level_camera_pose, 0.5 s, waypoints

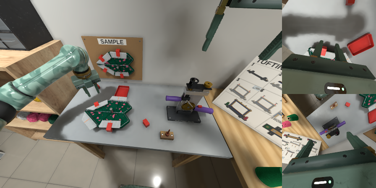R 222 91 234, 0 100 1, -91 0 41, 110. L -264 377 368, -4 100 4, 82 1 57, 38. Base. Head 5 47. Camera 476, 0 73 69, 100 0 0
R556523308500600501409500541110 L434594342496600504582501557038 B500500500 E500500

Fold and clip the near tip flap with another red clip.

L427602372483597517571500570038
